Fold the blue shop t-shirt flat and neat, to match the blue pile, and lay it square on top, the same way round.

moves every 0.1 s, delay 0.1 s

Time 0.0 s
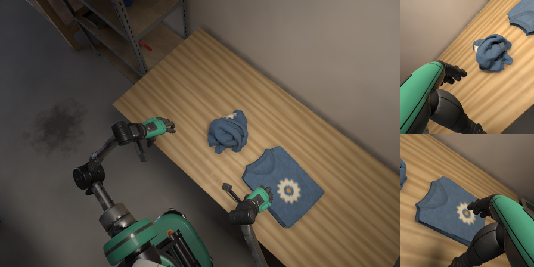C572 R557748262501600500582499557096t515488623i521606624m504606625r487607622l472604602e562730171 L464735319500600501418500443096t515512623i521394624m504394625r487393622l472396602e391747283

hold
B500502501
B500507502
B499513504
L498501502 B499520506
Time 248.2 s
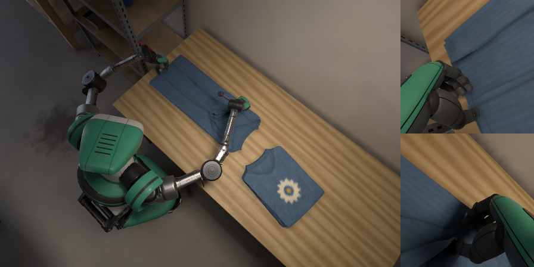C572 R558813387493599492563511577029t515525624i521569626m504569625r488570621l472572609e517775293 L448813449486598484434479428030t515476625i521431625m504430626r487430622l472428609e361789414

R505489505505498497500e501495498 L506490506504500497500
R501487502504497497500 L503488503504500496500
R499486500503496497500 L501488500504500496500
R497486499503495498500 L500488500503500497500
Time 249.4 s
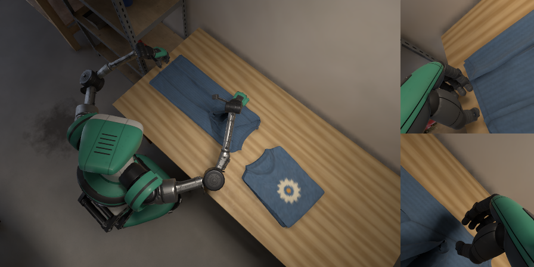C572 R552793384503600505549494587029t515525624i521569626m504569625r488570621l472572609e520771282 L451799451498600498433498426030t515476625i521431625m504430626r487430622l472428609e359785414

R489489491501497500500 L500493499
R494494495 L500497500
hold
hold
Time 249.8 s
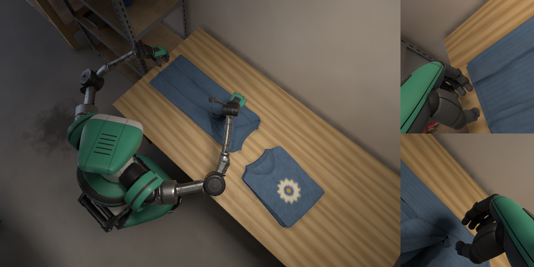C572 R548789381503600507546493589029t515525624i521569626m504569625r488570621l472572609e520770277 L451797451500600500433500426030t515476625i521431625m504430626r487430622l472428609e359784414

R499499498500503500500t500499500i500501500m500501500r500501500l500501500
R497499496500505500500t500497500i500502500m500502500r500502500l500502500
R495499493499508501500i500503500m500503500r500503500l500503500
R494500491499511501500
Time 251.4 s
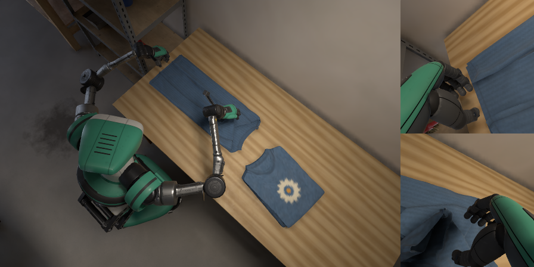C572 R540794368501600501593499537059t515510624i521584626m504584626r487584621l472586609e521768275 L451797451500600500433499426030t515476625i521431625m504430626r487430622l472428609e359784414

R495508494499516500500t500493500i500507500m500506500r500507500l500504499e499497507
R495510494499516501500t500498500i500502500m500502500r500502500l500502500
R496513495499516501500t500495500i500504500m500505500r500505500l500504499
R496517495499516500500l500503499
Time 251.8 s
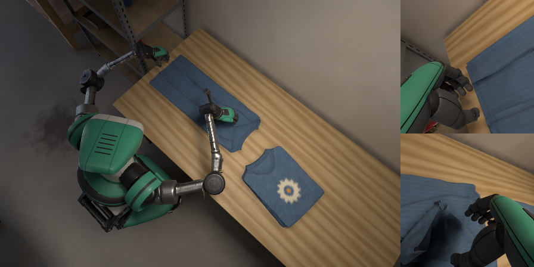C572 R538798366500600501599500515070t515505624i521589626m504589626r487590622l473590609e520768278 L451797451500600500433499426030t515476625i521431625m504430626r487430622l472428609e359785414

R497521496499515500500l500503499
R497522497500513500500
R498519498500510500500
R498514498500506500500
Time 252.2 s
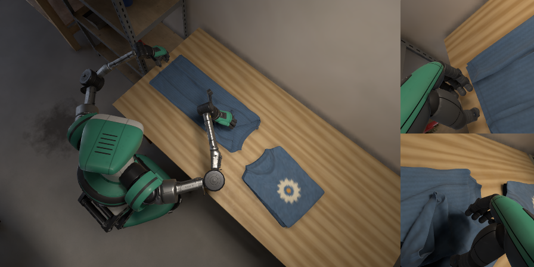C572 R537807365500600500600500495075t515502624i521591626m504592626r487592622l473593608e520771281 L451797451500600500433499426030t515476625i521431625m504430626r487430622l472428609e359785414

R499507499500503500500
hold
hold
R500501502
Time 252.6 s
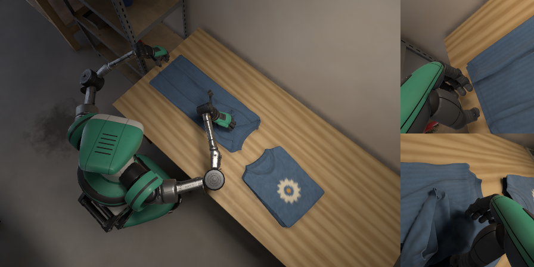C572 R536810364500600500600500491075t515502624i521591626m504592626r487592622l472593608e520773282 L451797451500600500433500426030t515476625i521431625m504430626r487430622l472428609e359785414

R500504504
R500506506499500500500
R500507508
R500506511
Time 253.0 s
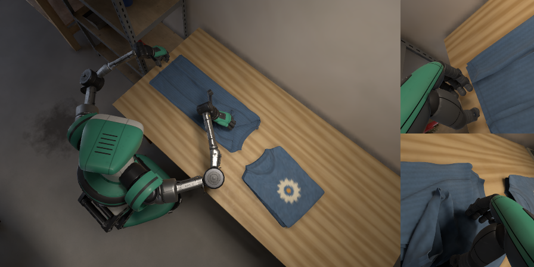C572 R536811366500600500600500491075t515502624i521591626m504592626r487592622l472593608e520773283 L451797451500600500433499426030t515476625i521431625m504430626r487430622l472428609e359785414

R500504513
R501501515
R502500516e495496515
R502500516
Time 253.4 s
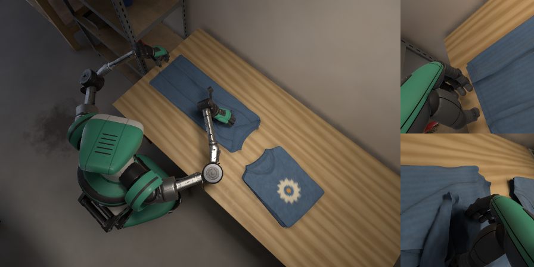C572 R537813372500600499600500491075t515502624i521591626m504592626r487592622l472593608e518774288 L451797451500600500433499426030t515476625i521431625m504430626r487430622l472428609e359785414

R502500516
R501501516
R501500517
R501500517
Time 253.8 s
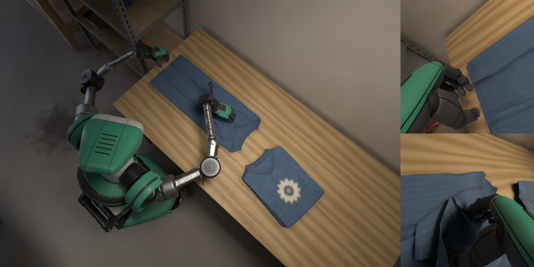C572 R538813379500600499600500490075t515502624i521591626m504592626r487592622l472593608e516773295 L451797451500600500433499426030t515476625i521431625m504430626r487430622l472428609e359784414

R501500517
R502500516
R502500516
R501500517
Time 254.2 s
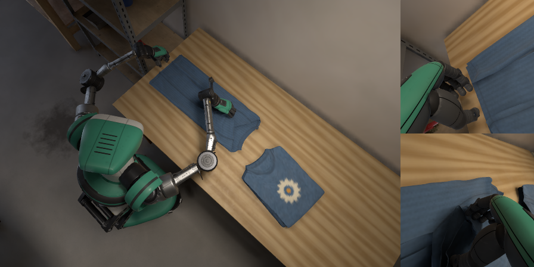C572 R538813385500600499600500491075t515502624i521591626m504592626r487592622l472593608e513773302 L451797451500600500433500426030t515476625i521431625m504430626r487430622l472428609e359784414

R501500517
R501500516
R501500515
R501499516
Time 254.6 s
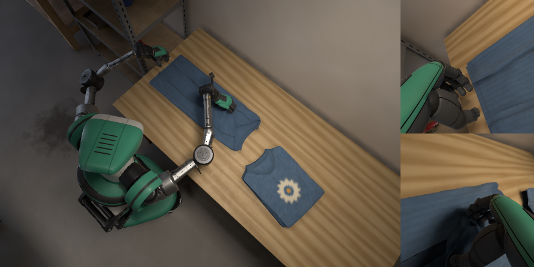C572 R539814392500600499600500491075t515502624i521591626m504592626r487592622l472593608e508773309 L451797451500600500433500426030t515476625i521431625m504430626r487430622l472428609e359784414

R501496516
R501492514
R501489511
R500488507
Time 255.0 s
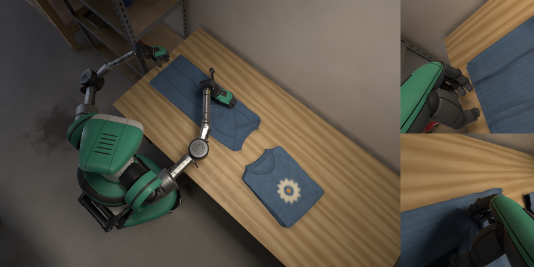C572 R539812398499600499600500491075t515502624i521591626m504592626r487592622l472593608e503772316 L451797451500600500433499426030t515476625i521431625m504430626r487430622l472428609e359784414

R500487503
R500485500
R500484499
R500484500
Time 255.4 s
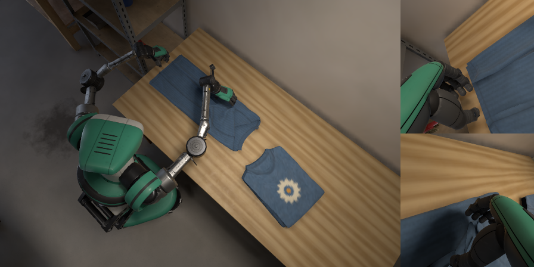C572 R539806400500600499600500491075t515502624i521591626m504592626r487592622l472593608e500770318 L451797451500600500433499426030t515476625i521431625m504430626r487430622l472428609e359784414

R500483500
R500483500
R500485499
R500488500
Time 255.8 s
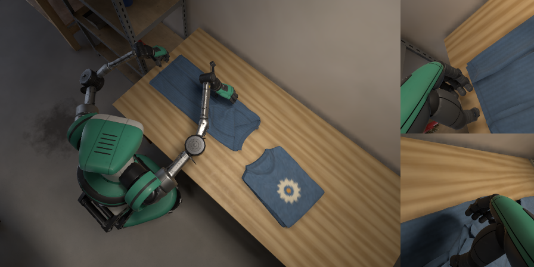C572 R539800400500600499600500491075t515502624i521591626m504592626r487592622l472593608e499767319 L451797451500600500433499426030t515476625i521431625m504430626r487430622l472428609e359784414

R500491500
R499495500
hold
hold
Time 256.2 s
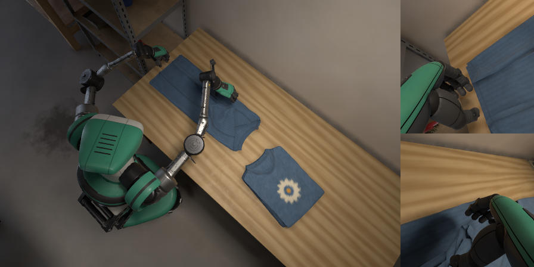C572 R539797400500600499600500491075t515502624i521591626m504592626r487592622l472593608e498765319 L451797451500600500433499426030t515476625i521431625m504430626r487430622l472428609e359784414

R499499500500497500500t500501500i500502500r500499500e503496496 L499499499500502500500
R498499501500494500500t500502500i500499500m500498500r500498500l500499500 L498499498500504500500
R496499501500490500500t500505501m500499500 L496499497500506499500
R495499502500487501500t500502500i500500499m500498500r500498500l500499500 L496499496501507499500
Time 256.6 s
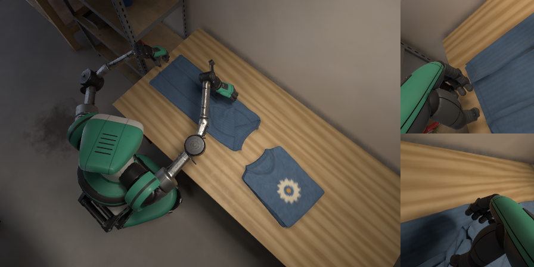C572 R539797400500600499600500496073t515503624i521591626m504591626r487591621l473592608e499764318 L451797451500600500430500429030t515476625i521431625m504430626r487430622l472428609e359785414

R495499502500484501500t500502500i500501500m501500500l500499501 L495500496500510499500
R494499502499483501500t500509500i500496501m500497500r500497500l500498501 L495499495500511499500
R493500503499482500500t500501500i500497500m500498500r500498500 L494499495500512499500
R492500503500481501500t500505500i500497500r500497500l500497501 L494499495500512499500r500499500
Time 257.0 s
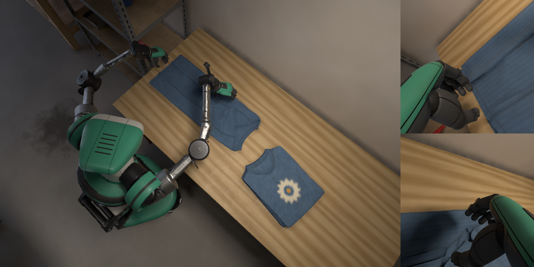C572 R536797401499600498598501519065t515509625i521589626m504589626r487589621l473591609e503765314 L449797449501600500421501439030t515476625i521431625m504430626r487430622l472428609e355785413

R493500503500481501500t501516498i500491499m500495499 L494500495500512499500
R493500503500481501500t500500499i500498500m500496500r500497500l500497500 L494500495500512499500
R493499503500481501500t500499500i500498500l500498500 L494500495500512499500
R494499502500481501500t499492500i500501500m500498500r500497500e507500490 L494499496500512499500e491498498
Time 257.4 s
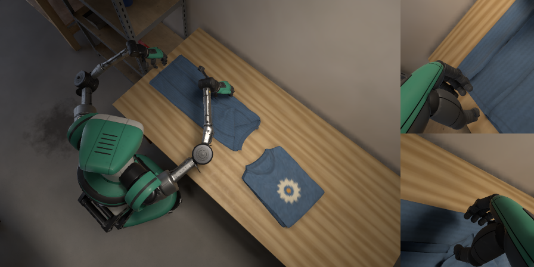C572 R533797402499600497589502545054t515516624i521584626m504585625r487586621l473587609e507766309 L447797447502600500411502454030t515476625i521431625m504430626r487430622l472428609e351786413

R493499503500481501500t500497500i500499500l500499500 L494499495500512499500
R493499503500482500500t500499500i500498500m500497500r500498500l500497500 L494499495500512499500
R493500503500482500500t500504500m500499500 L494500495500512499500
R493500503499481501500t501510500i500496500m500498500r500497500l500497500 L495500495499512499500
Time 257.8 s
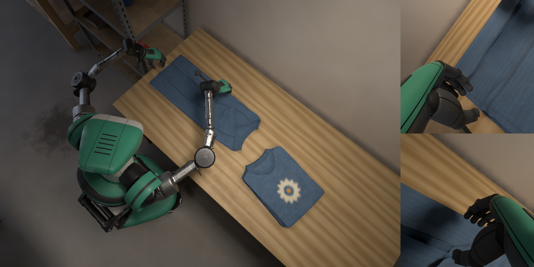C572 R531797404500600496575502567057t515511624i521583626m504583625r487583621l473585609e510767306 L444797445504600500405503470031t515476625i521431625m504430626r487430622l472428609e348785412

R494500503499481501500t500501500i500499500m500499500r500498500l500499500 L495499495499512499500
R493499503500481501500t500507500i500495500m500496500r500497500l500498500 L494499495500512499500
R493499502500481501500t500497500i500498500m500497500 L494499495500511499500
R493499503500481501500t500499500i500498500r500497500l500498500 L494500495500511499500
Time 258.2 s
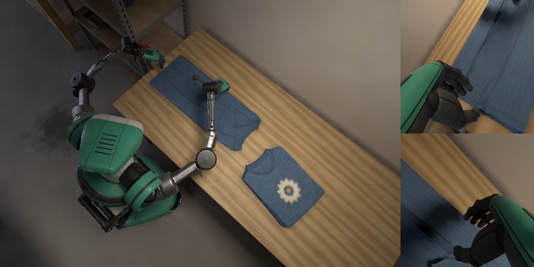C572 R528797405500600495554504584047t515518624i521579626m504580625r487580622l473582609e511769304 L442797443505600499401505487031t515476625i521431625m504430626r487430622l472428609e347786411

R494500503500482501500t500498500i500499500m500498500l500498500 L494500496500512499500
R493500503500482501500t500501500i500498500m500497500r500498500l500497500 L494500496500512499500
R493499503500481501500t500505500i500497500m500499500r500498500e499500502 L495499495500512499500
R493499503500481501500t500501500m500498500r500498500l500498500 L494499494500512499500t500501500i500499500m500499500l500499500
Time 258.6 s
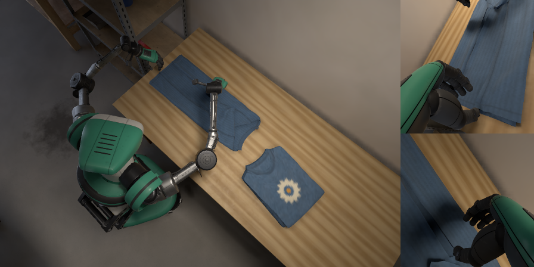C572 R525797406500600495530505595046t515516624i521577626m504577625r488578622l473579609e511770304 L440797441506600499400506503031t515476625i521431625m504430626r487430622l472428609e346787411

R493499503500481500500t500504500i500497500r500498500l500498500 L494500495500512500500
R492500503499481500500t501511498i500493499m500496499r500497500l500497500 L494500496500512500500
R493500503499482501500t500501500i500498500m500499500 L495499495500512499500
R493500503500482501500t500507499i500495499m500497500r500497500l500497500 L495499495500512499500
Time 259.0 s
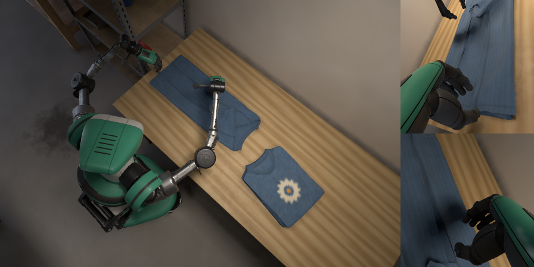C572 R522797408502600494503506600034t516524623i521572625m504574625r488575622l473576609e509771307 L438797439507600498402507521032t515477625i521430625m504430626r487430622l472427609e346787411

R493499502500481501500t499497501i500501500m500499501 L494499495500512499500
R493499502500481500500t500502500i500498500r500498500l500498500 L495500495500512499500
R494499503500483500500t500508498i500495499m500498499 L495500495500510499500
R494500503499486500500t499500500i501500500m500499499r500498500l500499500 L496500496500509500500
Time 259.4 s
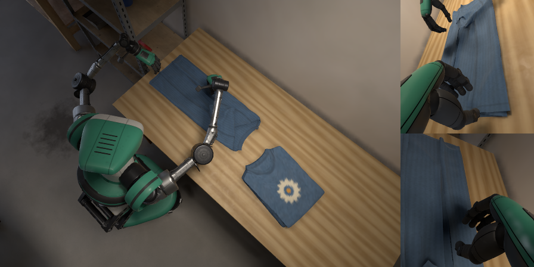C572 R520797409502600494476506597032t515525624i521570625m504573626r488572622l472574609e506771311 L435797437508600497408509537032t515477625i521430625m504430626r487430622l472427609e347788411

R496499502499489501500t500503500i500499500m500497500 L496499497500507500500e501497501
R497499501500492500500t500494502i500503501m500499501 L497499498500505500500
R499499500500496500500t500496501 L498499499
R499499500 L500500499500501500500
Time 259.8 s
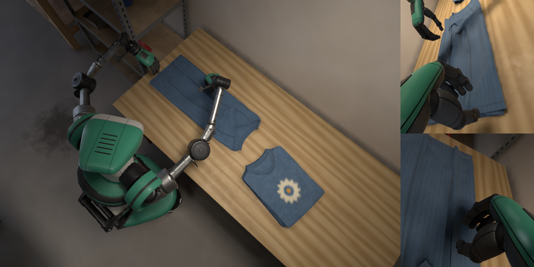C572 R518797410503600494462507592029t515526624i521570625m504571625r488571622l472573609e502770316 L434797436508600496411509545032t515477625i521430625m504430626r487430622l472427609e347787411

hold
hold
hold
L502499497 B501501501
L504499494 B502504502
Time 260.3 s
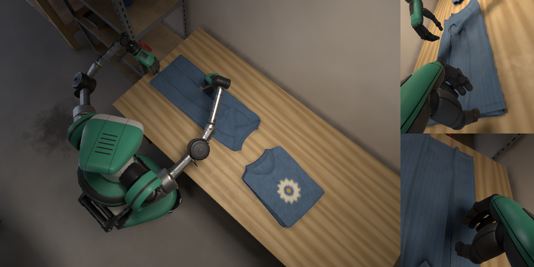C572 R518797410503600493462507592032t515523624i521570625m504571626r488571622l472573609e502770316 L434797436508600496411509546032t515477625i521430625m504430626r487430622l472427609e348788411

L507500492500501500500 B503507504
L509501490 B504509506
L511500487500502500500 B505511507
L514499485 B505513508
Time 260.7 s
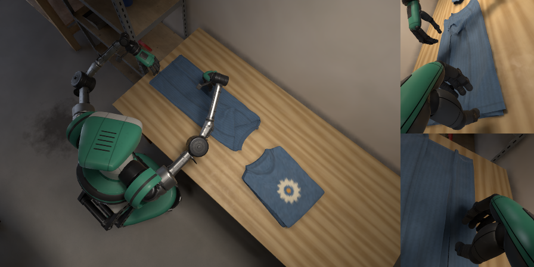C572 R515797414503600493461507592032t515523624i521570625m504571626r488571622l472573609e501770320 L434797436508600496411508545032t515477625i521430625m504430626r487430622l472427609e346788414

L515499483500502500500 B505514508
L514499483 B506514509
L514500483499502499500 B506514509
L514500484 B506513508
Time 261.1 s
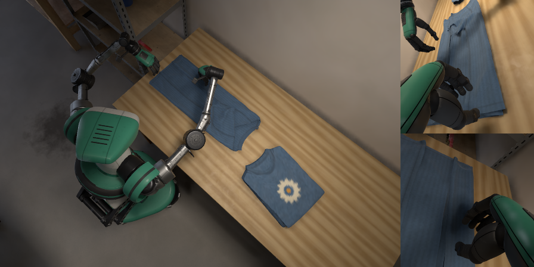C572 R509797423503600494459507591032t515523624i521570625m504571626r488571622l472573609e497770328 L434796436508600497411508545032t515477625i521430625m504430626r487430622l472427609e344789419

L513500486500501500500 B505512507
L511499487500501500500 B505510506
L508499490500501500500 B503508505
L504499494 B502505503
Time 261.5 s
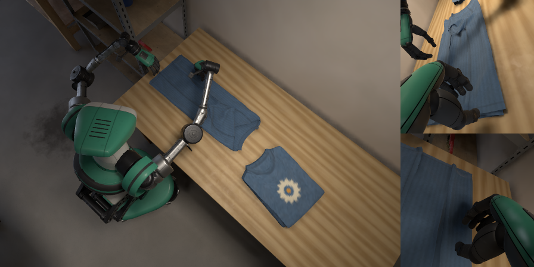C572 R504797430503600493457507590032t515523624i521570625m504571626r488571622l472573609e494770335 L434797436508600496411509545032t515477625i521430625m504430626r487430622l472427609e342790423

L502499497
L501499497
L502499497 B501501501
L503500497500501500500 B501502502
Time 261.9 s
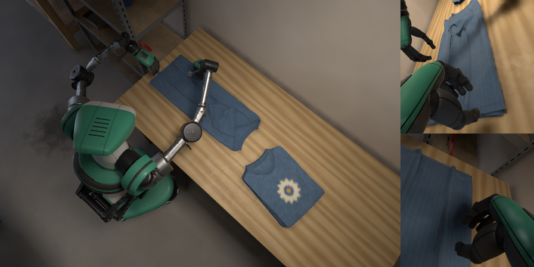C572 R504797431503600494457507590032t515523624i521570625m504571626r488571622l472573609e493770337 L434797436508600496411509545032t515477625i521430625m504430626r487430622l472427609e342790424

L503500497 B501503502
L504500496 B502504502
L505498494 B503505503
L506500493500501500500e502497501 B502505503
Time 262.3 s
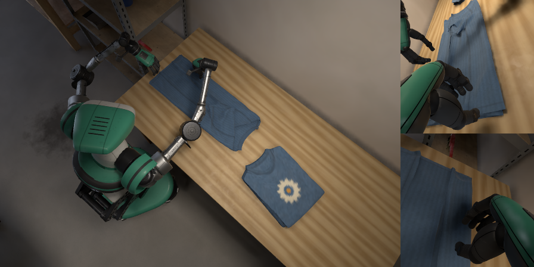C572 R502796433503600494456507590032t515523624i521570625m504571626r488571622l472573609e493770338 L434796436508600496411509545032t515477625i521430625m504430626r487430622l472427609e342791426

L506500492 B502506504
L507499491 B503507504
L508499491500501500500 B504508505
L509501490 B504508505
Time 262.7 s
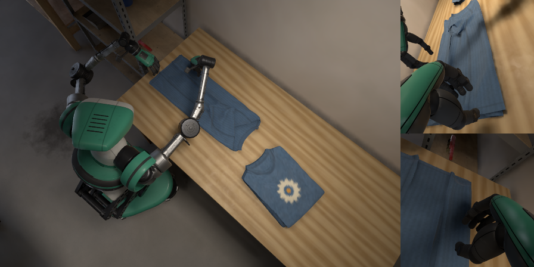C572 R499796437503600494455507589032t515523624i521570625m504571626r488571622l472573609e491770342 L434796436508600496411509545032t515477625i521430625m504430626r487430622l472427609e340790428

L509500489500501500500 B504509506
L510499488 B504509506
L510499488500501499500 B504510506
L511500488500502499500 B504510506
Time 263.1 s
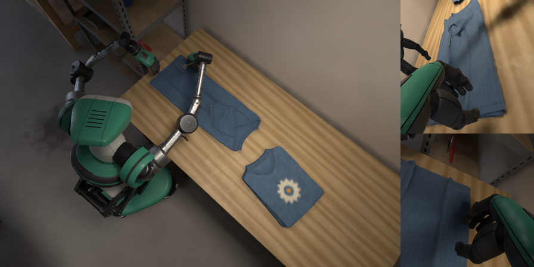C572 R495797443504600494454507588032t515523624i521570625m504571626r488571622l472573609e488770347 L434797436508600496411509545032t515477625i521430625m504430626r487430622l472427609e340790431

L511500488 B504511506
L511499487500501500500 B505510506
L511499487500501500500 B505510507
L511499487 B505510507
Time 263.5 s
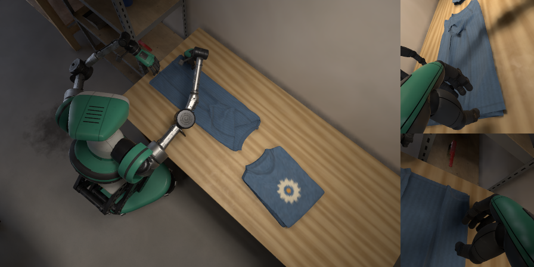C572 R490797449504600494452507588032t515523624i521570625m504571626r488571622l472573609e485770353 L434797436508600496411509545032t515477625i521430625m504430626r487430622l472427609e339791435

L511500487500501500500 B504511506
L510500488500502500500 B504511506
L510500488 B504510506
L510499488500501500500 B504509506
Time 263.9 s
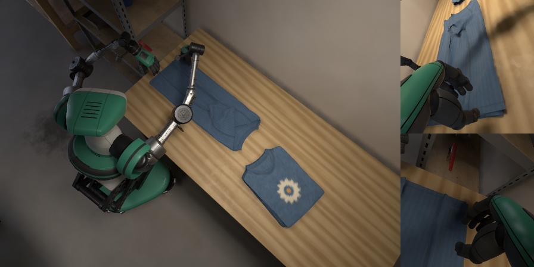C572 R485797455504600494451507587032t515523624i521570625m504571626r488571622l472573609e482770359 L434797436508600496411509546032t515477625i521430625m504430626r487430622l472427609e338791439

L511499488500501500500 B504509506
L510499489 B504509506
L508499490500501500500 B504509505
L508500490 B503508505
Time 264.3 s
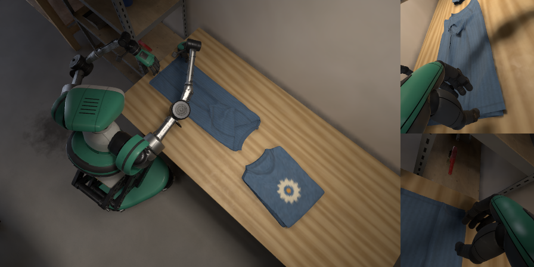C572 R481797460504600494449507586032t515523624i521570625m504571626r488571622l472573609e479770365 L434797436508600496411509545032t515477625i521430625m504430626r487430622l472427609e338792442

L507500491500501499500 B503507504
L507499492500501499500e504497500 B503506504
L506499493 B503505503
L505499494 B502505503
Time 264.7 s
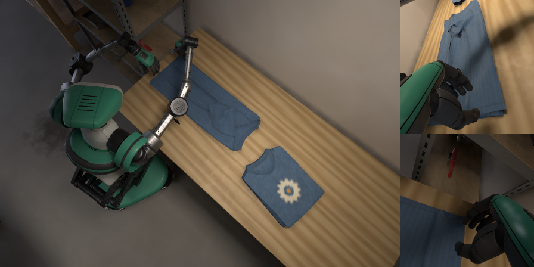C572 R478797464504600494448507585032t515523624i521570625m504571626r488571622l472573609e477770369 L434796436508600496411509545032t515477625i521430625m504430626r487430622l472427609e337791444

L504501495 B502504503
L503500496500501500500 B501503502
B501502501
L501499498
